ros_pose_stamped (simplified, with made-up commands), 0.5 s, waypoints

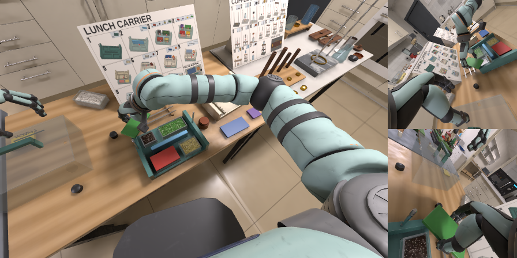R 482 71 86, 0 0 -100, 57 82 0, 47, tips 12 7 104, 17 66 105, 3 66 105. L 450 278 213, 0 -1 -100, -67 75 0, 57, tips 13 -4 105, 18 -74 105, 4 -74 105. Base. Camera 181 -21 507, 47 -19 -86, -28 -96 6
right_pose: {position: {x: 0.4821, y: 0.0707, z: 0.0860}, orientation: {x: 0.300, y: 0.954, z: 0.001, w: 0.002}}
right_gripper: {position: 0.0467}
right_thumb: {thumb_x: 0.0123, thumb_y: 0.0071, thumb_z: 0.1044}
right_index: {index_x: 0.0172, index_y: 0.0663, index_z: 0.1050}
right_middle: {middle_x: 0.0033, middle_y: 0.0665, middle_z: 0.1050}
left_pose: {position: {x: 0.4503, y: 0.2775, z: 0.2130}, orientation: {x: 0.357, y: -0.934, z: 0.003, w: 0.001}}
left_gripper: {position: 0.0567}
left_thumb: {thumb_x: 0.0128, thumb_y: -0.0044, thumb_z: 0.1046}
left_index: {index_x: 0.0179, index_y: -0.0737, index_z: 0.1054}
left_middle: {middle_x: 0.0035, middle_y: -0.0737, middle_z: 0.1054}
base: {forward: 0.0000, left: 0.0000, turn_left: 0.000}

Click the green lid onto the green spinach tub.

right_pose: {position: {x: 0.4765, y: 0.0080, z: 0.0850}, orientation: {x: 0.469, y: 0.883, z: -0.002, w: 0.003}}
right_gripper: {position: 0.0324}
right_thumb: {thumb_x: 0.0139, thumb_y: 0.0272, thumb_z: 0.1015}
right_index: {index_x: 0.0169, index_y: 0.0542, index_z: 0.1031}
right_middle: {middle_x: 0.0036, middle_y: 0.0583, middle_z: 0.1033}
left_pose: {position: {x: 0.4505, y: 0.2782, z: 0.2126}, orientation: {x: 0.357, y: -0.934, z: 0.002, w: 0.001}}
left_gripper: {position: 0.0575}
left_thumb: {thumb_x: 0.0127, thumb_y: -0.0038, thumb_z: 0.1045}
left_index: {index_x: 0.0179, index_y: -0.0735, index_z: 0.1054}
left_middle: {middle_x: 0.0036, middle_y: -0.0739, middle_z: 0.1054}
base: {forward: 0.0002, left: 0.0003, turn_left: -0.001}
